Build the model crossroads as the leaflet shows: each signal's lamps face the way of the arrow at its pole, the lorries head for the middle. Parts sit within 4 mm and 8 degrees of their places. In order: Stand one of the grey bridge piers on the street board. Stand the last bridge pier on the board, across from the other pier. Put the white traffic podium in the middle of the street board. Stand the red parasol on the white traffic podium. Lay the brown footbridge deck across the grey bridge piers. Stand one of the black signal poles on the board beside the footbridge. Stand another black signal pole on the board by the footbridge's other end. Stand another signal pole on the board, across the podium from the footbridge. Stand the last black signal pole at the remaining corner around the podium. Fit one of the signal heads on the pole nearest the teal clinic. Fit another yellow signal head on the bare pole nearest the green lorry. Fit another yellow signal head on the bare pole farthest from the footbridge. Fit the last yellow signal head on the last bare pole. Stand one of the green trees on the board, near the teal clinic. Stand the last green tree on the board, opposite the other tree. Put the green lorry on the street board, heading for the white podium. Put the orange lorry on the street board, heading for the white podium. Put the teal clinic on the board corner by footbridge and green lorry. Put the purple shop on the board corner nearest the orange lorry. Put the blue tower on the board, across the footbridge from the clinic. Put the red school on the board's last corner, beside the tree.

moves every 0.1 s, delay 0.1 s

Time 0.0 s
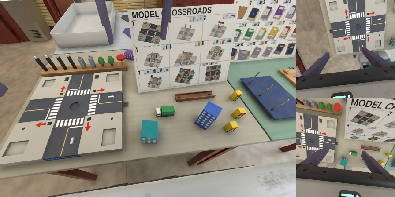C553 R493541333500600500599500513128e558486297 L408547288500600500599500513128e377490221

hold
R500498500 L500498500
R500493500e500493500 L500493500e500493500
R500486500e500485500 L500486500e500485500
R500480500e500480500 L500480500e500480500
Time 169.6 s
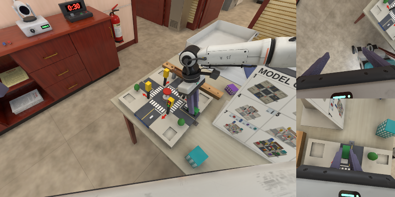C553 R555625328526593474430499428025e594534305 L408547288500600500599500513128e377489221

R500500500
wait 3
R500500500500500500515
hold
hold
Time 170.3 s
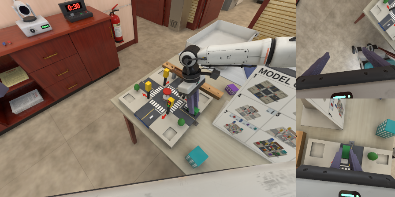C553 R555625327526593473430499428025e594534305 L408547288500600500599500513128e377489221

hold
hold
hold
hold
R500496500
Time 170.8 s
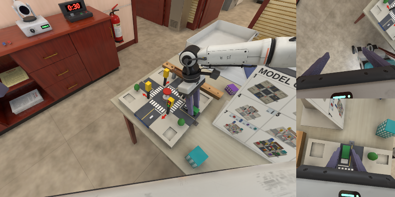C553 R555625327526593473430499428040e594534305 L408547288500600500599500513128e377489221

R500490500501500500500
R505483504
R511479509
R523484518500500500500
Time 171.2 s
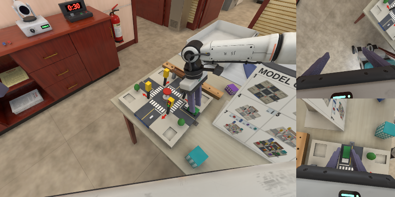C553 R556619329526593474430500428040e595531304 L408547288500600500599500513128e377489221

R534492527500499500500
R540497532501498501500
R540499532
R540500532501499500500
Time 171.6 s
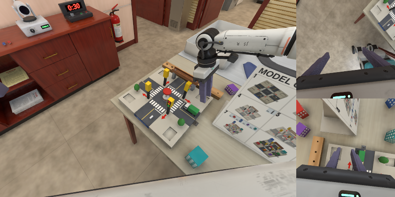C553 R571615341525594475431499427040e599530302 L408547288500600500599500513128e377489221

R540501532501498500506
R541501531502498501500
R543500528
R546500523502498500500
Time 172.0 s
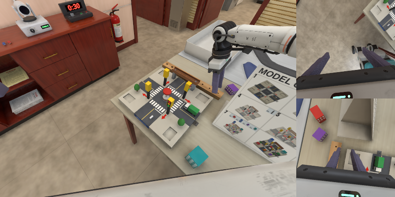C553 R589616354524594477433499426040e599532302 L408547288500600500599500513128e377489221

R547500517502498500500
R549500509502498501500
R551500501502498501500
R550500492502498501500
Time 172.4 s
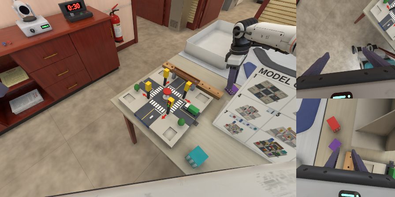C553 R611615360523595479435499424046e600534302 L408547288500600500599500513128e377489221

R548500485502498501500
R546500480502498501500e529494477 Le500500501
R544500475501498501500
R542500472
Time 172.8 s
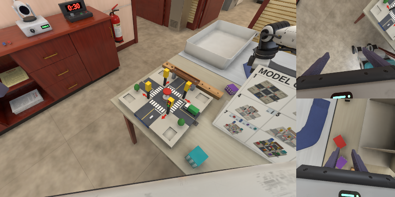C553 R632616353522596482437500422046e611533293 L408547288500600500599500513128e377490221

R542500471501499501500
R542500471501498501500
R542500471501498501500
R542500472501499501500
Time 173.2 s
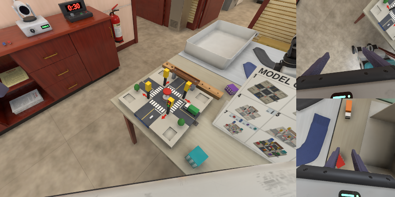C553 R651616340521597484439500421046e623532280 L408547288500600500599500513128e376490221

R542499471501499501500
R542500471501498501500
R543500472501498501500
R542501472500499501500
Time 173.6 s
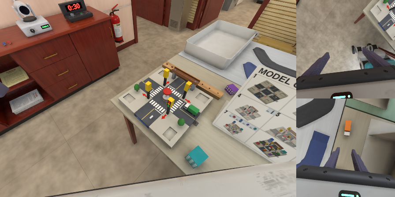C553 R670616327519597487441500419046e630533269 L408547288500600500599500513128e376490221

R541503471500499501500
R536509475501499501500
R529514481501499501500
R518515489
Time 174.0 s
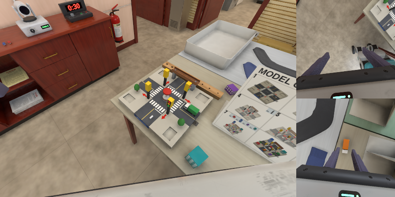C553 R687618316517598488442500418046e632535265 L408547288500600500599500513128e376490221

R508515496
R502510499
hold
hold
